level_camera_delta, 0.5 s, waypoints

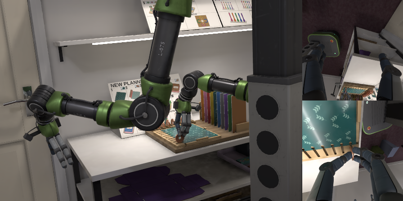R 93 439 1362, -16 96 -25, 45 -15 -88, 0, tips 0 -8 144, 12 8 146, -12 8 146. L -353 402 1087, 17 98 11, -56 0 83, 126, tips 0 75 145, 12 -74 147, -12 -74 147. Base. Camera 1295, -2 21 98, 100 8 0

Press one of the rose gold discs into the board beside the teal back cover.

R498518498500500501500t500524487i500476487m500476487 L500500500500500500500t500501500 B500500500
